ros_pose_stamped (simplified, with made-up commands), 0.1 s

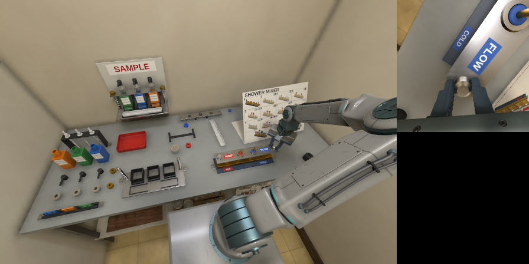R 373 -344 97, 0 0 -100, 77 64 0, 24. Base. Head -12 49. Camera 0 134 736, 65 -13 -75, -20 -98 0
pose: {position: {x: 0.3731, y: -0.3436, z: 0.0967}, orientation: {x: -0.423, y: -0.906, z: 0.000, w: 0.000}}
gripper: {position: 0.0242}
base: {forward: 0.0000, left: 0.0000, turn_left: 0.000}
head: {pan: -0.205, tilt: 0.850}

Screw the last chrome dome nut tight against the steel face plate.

pose: {position: {x: 0.3730, y: -0.3439, z: 0.0967}, orientation: {x: -0.630, y: -0.777, z: 0.000, w: 0.000}}
gripper: {position: 0.0000}
